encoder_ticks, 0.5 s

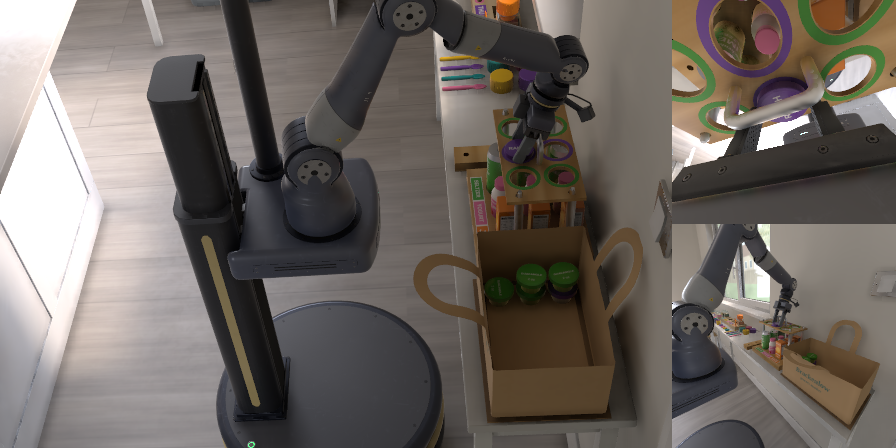R joints -7 38 78 4 84 11, 469 65 211, -34 2 -94, -9 -100 1, 56. Torso joints 497. Base. Camera 257 -1338 1468, -9 69 -72, 99 2 -11
1970,2477,2938,2091,3002,2173,56,497,0,0,2048

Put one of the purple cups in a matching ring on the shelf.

1970,2479,2939,2091,3001,2172,71,497,0,0,2048
